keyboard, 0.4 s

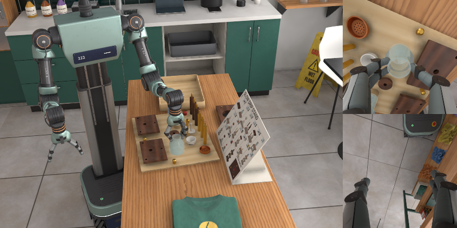R -551 1114 1361, 0 100 0, 92 0 39, 126, tips 0 -75 146, 12 74 147, -12 74 147. L -20 1128 1494, 0 100 0, -88 0 -47, 39, tips 0 28 145, 12 -28 146, -12 -28 146. Base. Camera 1230, -2 55 83, 100 4 0

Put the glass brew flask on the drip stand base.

L> r23 k1 x16 thumb 0 -2 -1 index 0 3 0 middle 0 2 0
